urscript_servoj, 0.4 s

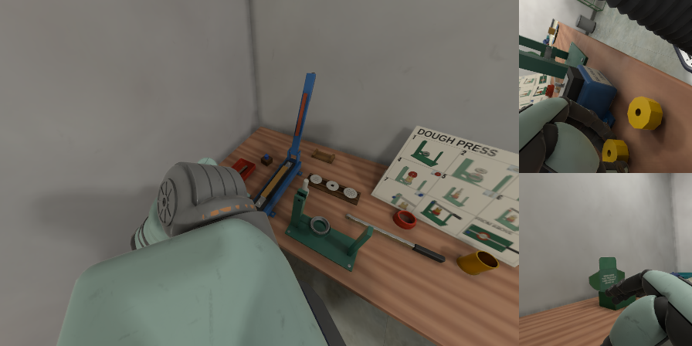R joints -17 41 7 119 58 -15 42, 428 -348 193, 65 60 -47, 76 -48 43, 81, tips 13 -10 103, 18 89 104, 3 90 105. L joints -37 20 48 102 114 -96 -86, 110 521 19, 29 20 -93, -57 82 0, 20, tips 13 -22 104, 18 -56 105, 3 -55 105. Torso joints 296. Base. Head 68 46. Camera 56 75 643, 20 64 -74, 93 -37 -7
servoj([-0.3040, 0.7131, 0.1301, 2.0758, 1.0110, -0.2542, 0.7413]) # right
rq_move(0) # right
set_thumb([0.013, -0.010, 0.103]) # right
set_index([0.018, 0.089, 0.104]) # right
set_middle([0.003, 0.090, 0.105]) # right
servoj([-0.6482, 0.3429, 0.8301, 1.7758, 1.9871, -1.6781, -1.4959]) # left
rq_move(191) # left
set_thumb([0.013, -0.022, 0.104]) # left
set_index([0.018, -0.056, 0.105]) # left
set_middle([0.003, -0.055, 0.105]) # left
set_torso([0.296])
set_base([0.000, 0.000, 0.0000])
set_head([1.1937, 0.8082])

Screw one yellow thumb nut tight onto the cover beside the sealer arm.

servoj([-0.3045, 0.7139, 0.1300, 2.0756, 1.0115, -0.2530, 0.7410]) # right
servoj([-0.6865, 0.3656, 0.8427, 1.8399, 2.0166, -1.6680, -1.4310]) # left
rq_move(241) # left
set_thumb([0.014, -0.041, 0.098]) # left
set_index([0.017, -0.043, 0.101]) # left
set_middle([0.004, -0.047, 0.102]) # left
set_base([0.000, 0.000, -0.0001])
set_head([1.1923, 0.8080])
